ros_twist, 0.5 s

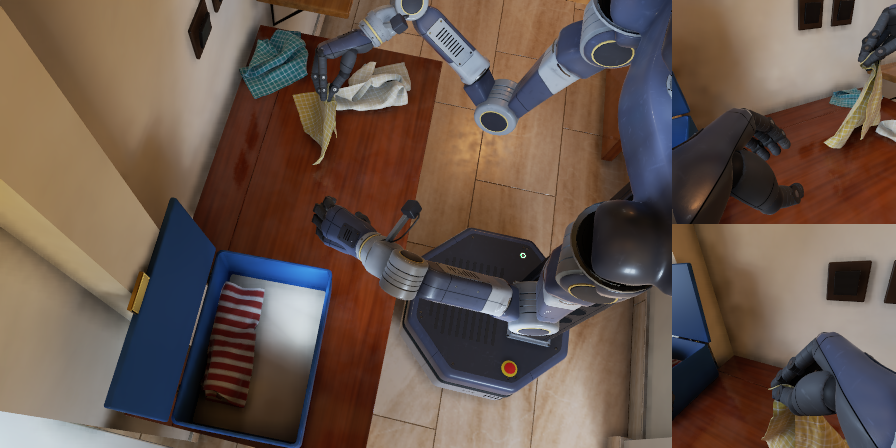R 557 -109 228, 7 72 -69, 97 12 22, 0, tips 15 43 124, 21 51 126, 5 49 127, -12 47 122, -28 49 109. L 469 96 152, 11 -60 -80, -97 11 -21, 44, tips 14 -18 125, 21 -76 125, 4 -77 125, -13 -77 121, -27 -79 110. Base. Camera 401 558 1233, 7 -37 -93, -97 -23 2

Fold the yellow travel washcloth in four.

right_twist: {linear: {x: -0.050, y: 0.012, z: 0.100}, angular: {x: 0.25, y: 0.13, z: -0.05}}
right_gripper: {position: 0.000}
right_thumb: {thumb_x: 0.000, thumb_y: 0.000, thumb_z: 0.000}
right_index: {index_x: 0.000, index_y: 0.000, index_z: 0.000}
right_middle: {middle_x: 0.000, middle_y: 0.000, middle_z: 0.000}
right_ring: {ring_x: 0.000, ring_y: 0.000, ring_z: 0.000}
right_little: {little_x: 0.000, little_y: 0.000, little_z: 0.000}
left_twist: {linear: {x: 0.000, y: 0.000, z: 0.000}, angular: {x: 0.00, y: 0.00, z: 0.00}}
left_gripper: {position: 0.044}
left_thumb: {thumb_x: 0.000, thumb_y: 0.000, thumb_z: 0.000}
left_index: {index_x: 0.000, index_y: 0.000, index_z: 0.000}
left_middle: {middle_x: 0.000, middle_y: 0.000, middle_z: 0.000}
left_ring: {ring_x: 0.000, ring_y: 0.000, ring_z: 0.000}
left_little: {little_x: 0.000, little_y: 0.000, little_z: 0.000}
cmd_vel: {linear: {x: 0.000, y: 0.000}, angular: {z: 0.000}}
